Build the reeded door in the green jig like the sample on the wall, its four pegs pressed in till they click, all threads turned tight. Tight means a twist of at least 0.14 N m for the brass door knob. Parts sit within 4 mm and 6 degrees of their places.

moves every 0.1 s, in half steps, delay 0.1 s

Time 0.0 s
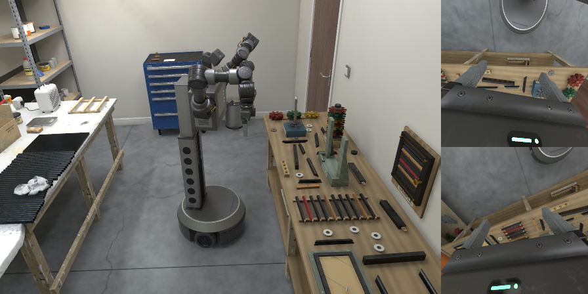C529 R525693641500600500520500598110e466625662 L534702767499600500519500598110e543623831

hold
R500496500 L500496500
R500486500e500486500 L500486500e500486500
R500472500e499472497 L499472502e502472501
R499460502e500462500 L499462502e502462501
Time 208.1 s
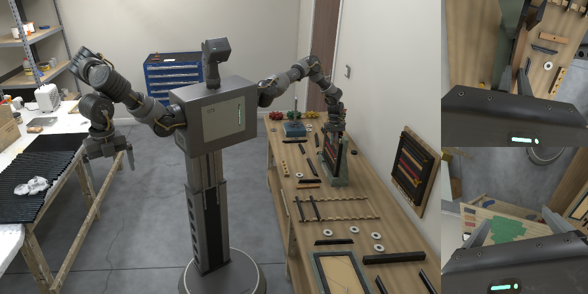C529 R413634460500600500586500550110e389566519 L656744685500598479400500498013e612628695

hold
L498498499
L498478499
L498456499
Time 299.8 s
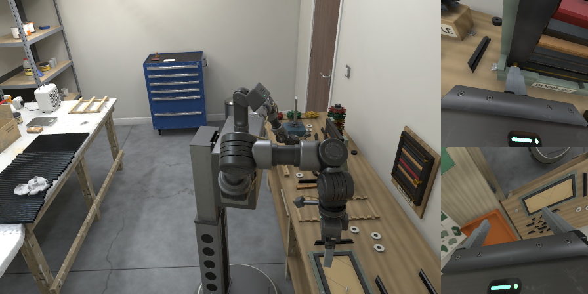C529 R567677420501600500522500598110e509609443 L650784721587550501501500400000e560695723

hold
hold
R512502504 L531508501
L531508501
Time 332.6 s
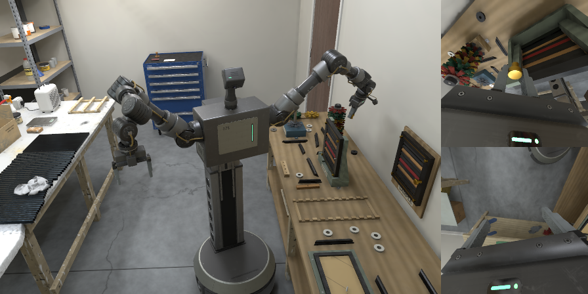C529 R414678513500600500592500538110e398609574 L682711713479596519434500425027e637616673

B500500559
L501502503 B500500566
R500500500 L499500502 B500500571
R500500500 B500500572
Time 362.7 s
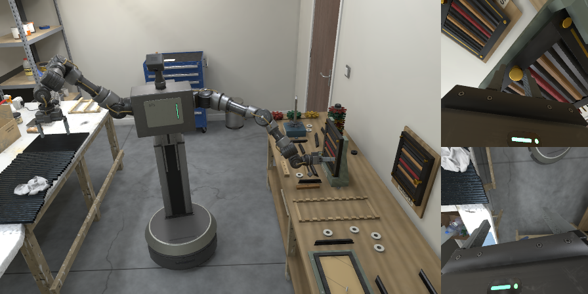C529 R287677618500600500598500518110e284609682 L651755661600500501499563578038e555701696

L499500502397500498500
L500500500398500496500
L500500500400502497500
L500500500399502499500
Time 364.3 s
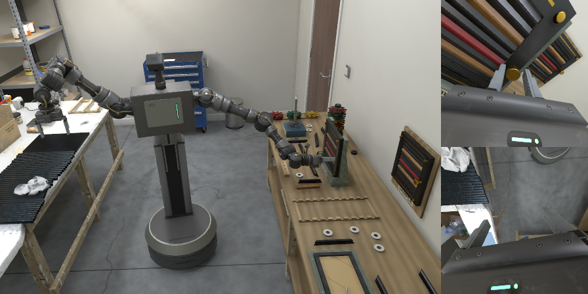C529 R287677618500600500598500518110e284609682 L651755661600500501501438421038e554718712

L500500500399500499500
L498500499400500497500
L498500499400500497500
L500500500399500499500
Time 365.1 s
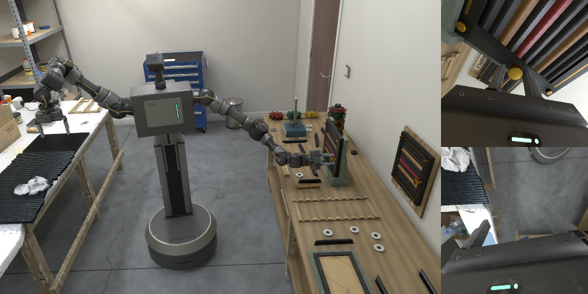C529 R287677618500600500598500518110e284609682 L651755661600500501499421561038e546731709

L500500500399500499500
L500500500400500497500
L500500500422500498500
L498500499462500498500
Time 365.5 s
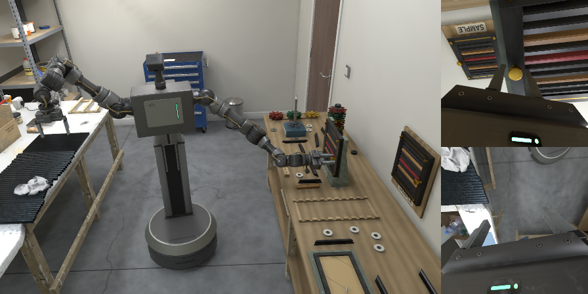C529 R287677618500600500598500518110e284609682 L651755661600500501499476597038e542735706

hold
L499498502500500500500
hold
L500500500
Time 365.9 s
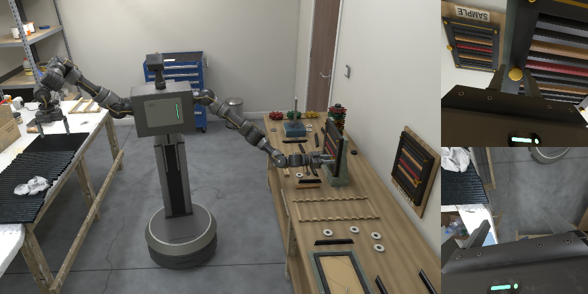C529 R287677618500600500598500518110e284609682 L651755661600500501499493600038e541736705

hold
L500500500
L501500503500500500463
hold
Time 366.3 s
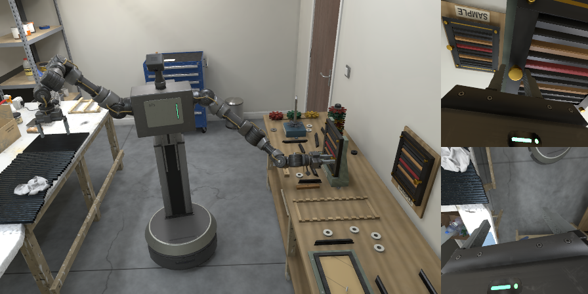C529 R287677618500600500598500518110e284609682 L651755661600500501499493600038e542736705

hold
hold
hold
hold
L500500500509500500500
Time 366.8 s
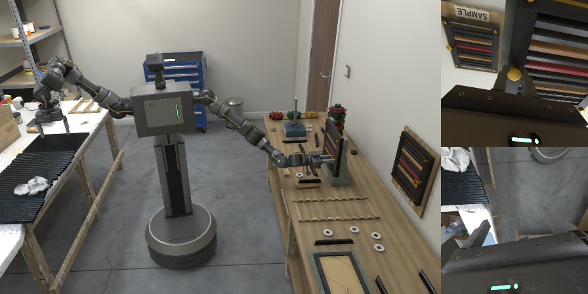C529 R287677618500600500598500518110e284609682 L651755661600500501499493600027e542736705

L500500500545500501500
L500500500582500502500e518482516
L500500500598500502500
L500500500601500501500
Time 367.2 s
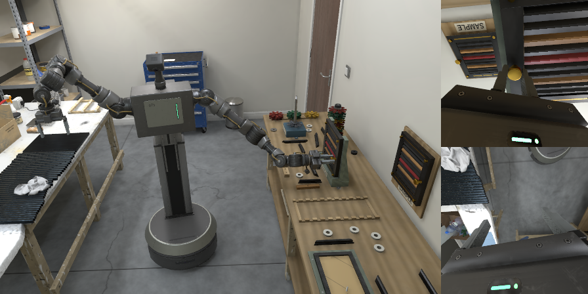C529 R287677618500600500598500518110e284609682 L651755661600500501499453588026e545733708

L500498500601500501500
L500498500601500501500
L503498499601500501500e520470513
L502498501601500501500
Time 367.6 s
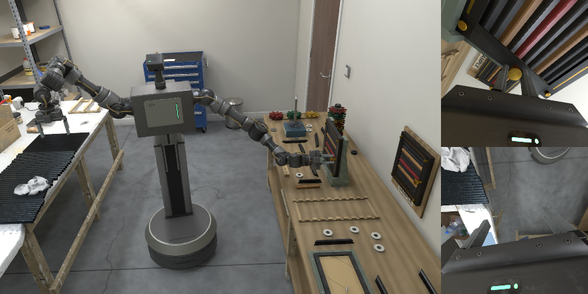C529 R287677618500600500598500518110e284609682 L651755661600500501500404530026e549728711

L502498501604502500500
L502498501602502499500
L500496500602500499500
L501496498602500499500
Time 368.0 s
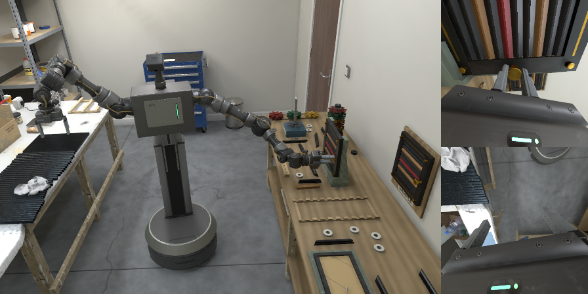C529 R287677618500600500598500518110e284609682 L651755661600500501501411454027e553721713

L501496498602500499500
L500496500601502501500
L500498500601502501500
L500498500601500501500
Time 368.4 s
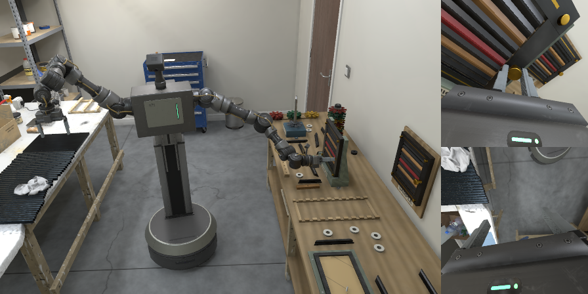C529 R287677618500600500598500518110e284609682 L651755661600500501501461408026e555717712

L500498500601500501500
L500496500600500503500
L501496498601500501500
L501496498601500501500
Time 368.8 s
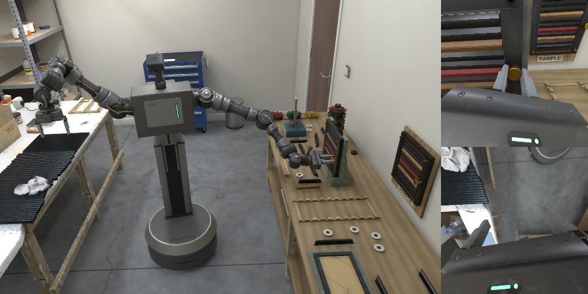C529 R287677618500600500598500518110e284609682 L651755661600500502501545411026e556710710

L499498497603500502500
L499498497602502504500
L499498497600502503500
L499498497600502503500
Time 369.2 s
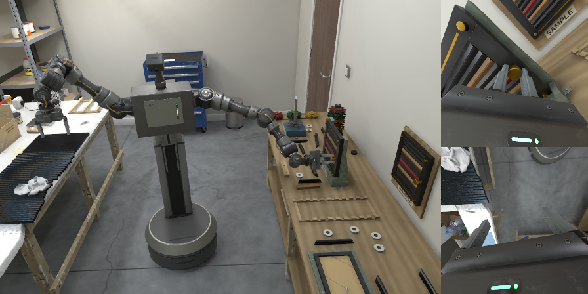C529 R287677618500600500598500518110e284609682 L651755661600499501501595469027e557706706

L499498497600500503500
L499498497600500503500
L499498497603500502500
L501498498603500502500
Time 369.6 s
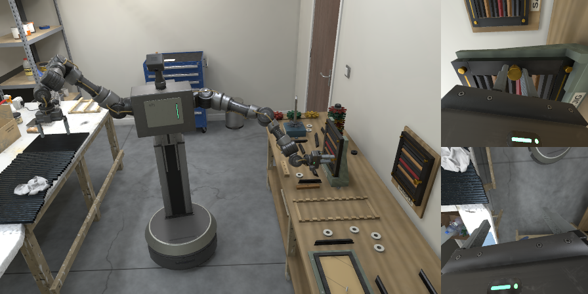C529 R287677618500600500598500518110e284609682 L651755661600500501500590544026e556702700

L500498500601500501500
L500498500594500502500
L499498497556498500500
L499498497521500499500
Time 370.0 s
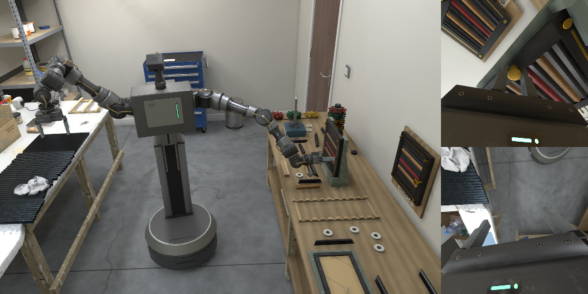C529 R287677618500600500598500518110e284609682 L651755661600500501499543590026e554701695

hold
L500498500498500499500
hold
hold
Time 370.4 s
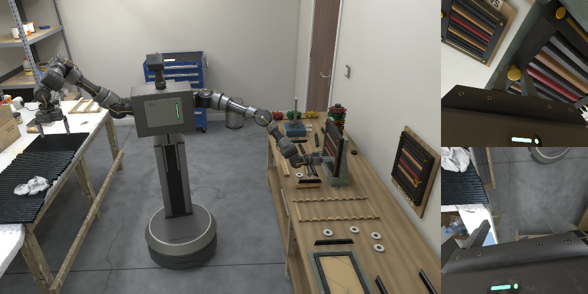C529 R287677618500600500598500518110e284609682 L651755661600500501499535594026e553701693

L500498500498500499511
hold
hold
hold
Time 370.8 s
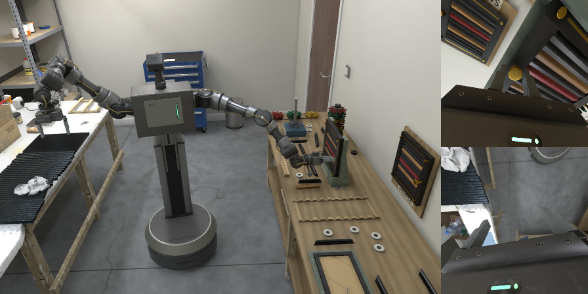C529 R287677618500600500598500518110e284609682 L651754661600500501499535593037e553701693

L498502499493500501500
L500502500457500500500
L499502502420500499500
L501500503402500498500
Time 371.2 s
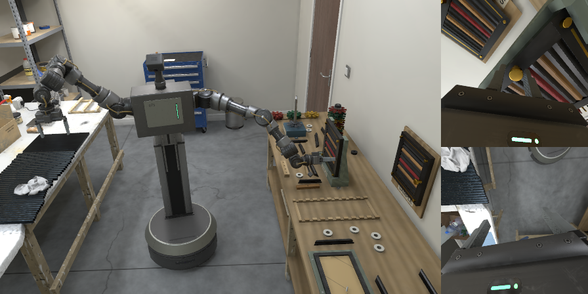C529 R287677618500600500598500518110e284609682 L651755661600500502499563578037e555702696

L500498500397502498500
L500500500397502498500
L499500502397500498500
L500500500400500497500
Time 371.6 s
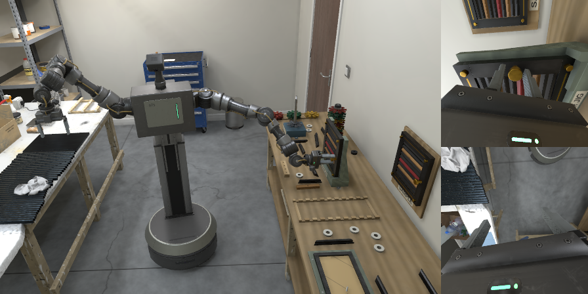C529 R287677618500600500598500518110e284609682 L651755661600500501500600510037e557703703

L500500500400500497500
L500500500400502497500
L500500500400502497500
L500500500399500499500
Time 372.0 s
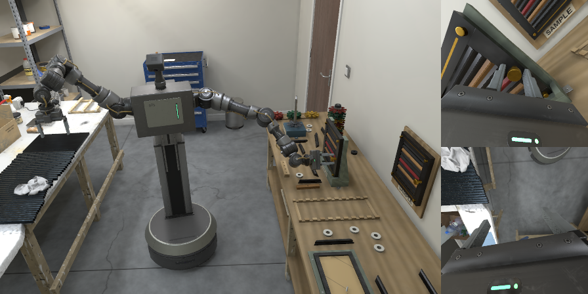C529 R287677618500600500598500518110e284609682 L651755661600500501501578437037e557707708

L500500500399500499500
L500500500399500499500
L500500500400500497500
L500500500398500496500
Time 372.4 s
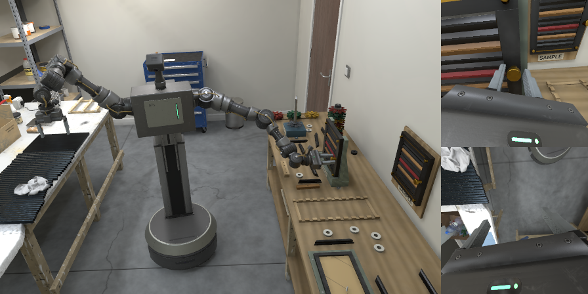C529 R287677618500600500598500518110e284609682 L651755661600500502502512401037e556712711

L498500499397502498500
L499500502399500499500
L499500502400500497500
L500500500400500497500
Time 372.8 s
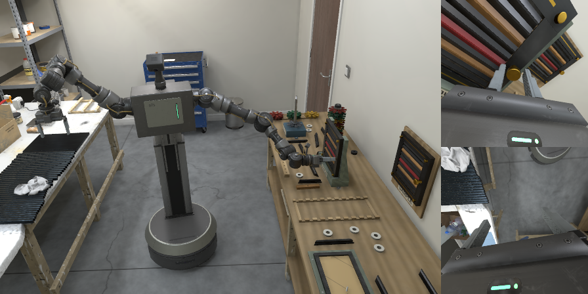C529 R287677618500600500598500518110e284609682 L651755661600500501501439421037e554718712

L501500498397500498500
L498500499399500499500
L498500499400500497500
L500500500400500497500
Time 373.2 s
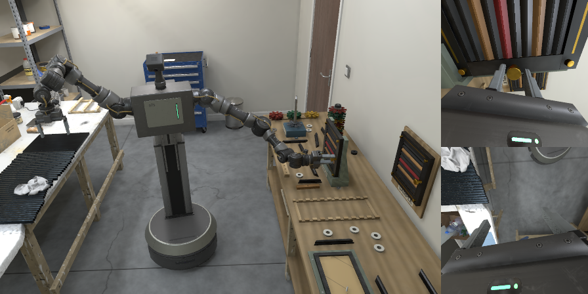C529 R287677618500600500598500518110e284609682 L651755661600500501500401487037e550725711

L500500500397500498500
L500500500399500499500
L498500499400500497500
L499500502400500497500
